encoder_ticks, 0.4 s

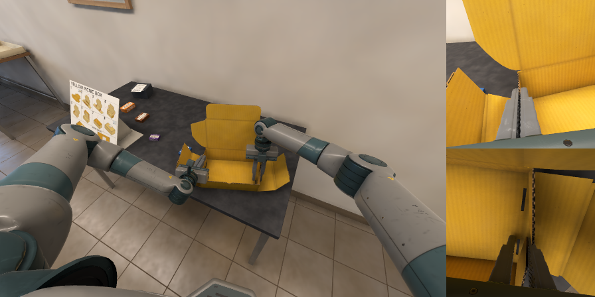R joints 68 6 -85 60 80 -91 46, 626 -9 23, -24 -4 -97, 15 -99 0, 20. L joints 67 45 -121 116 -22 -80 120, 637 259 67, 93 5 -37, 5 -100 1, 2. Torso joints 762. Base. Head 15 46. Camera 132 22 708, 67 18 -72, 26 -97 0
2820,2119,1079,2736,2953,1015,2567,20,2811,2559,670,3371,1799,1139,3411,2,762,0,0,2048,2219,2571

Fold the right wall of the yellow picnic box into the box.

2899,2119,1110,2746,3000,942,2575,21,2811,2558,667,3365,1807,1154,3410,0,762,0,0,2048,2218,2571
